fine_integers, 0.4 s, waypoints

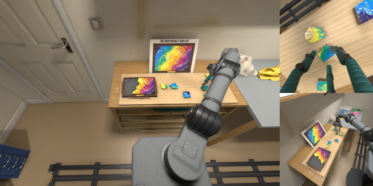R 599 -399 67, -1 0 -100, -22 98 0, 64. Base. Camera 13 166 813, 58 -2 -82, -3 -100 0
59862,-39854,6683,3425,-31097,-18,6449,0,0,0

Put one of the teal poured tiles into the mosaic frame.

59943,-39900,6498,3453,-31112,45,6449,3,-49,-3
